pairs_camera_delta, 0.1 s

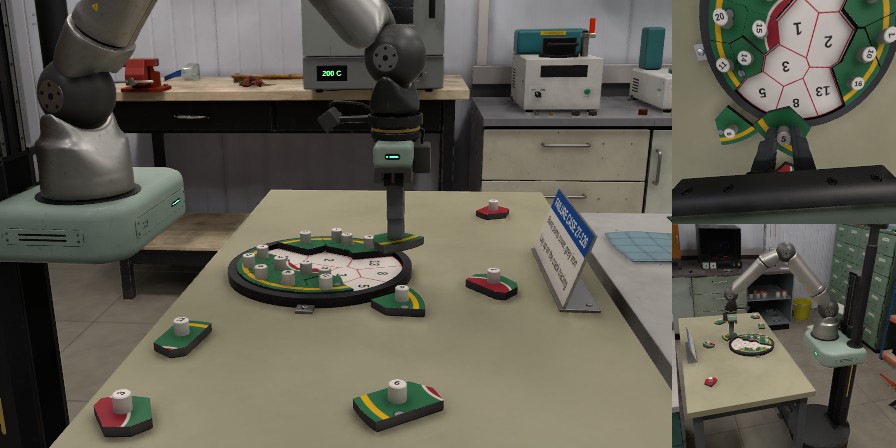R 80 5 958, 3 96 28, 15 -28 95, 16. Base. Camera 354, -2 -96 -28

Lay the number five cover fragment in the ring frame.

position x=-32 y=+12 z=-12 rotation rx=-0.1 ry=-4.5 rz=-0.8 grip=-16 | base forward=+0 left=+0 turn_left=+0.0
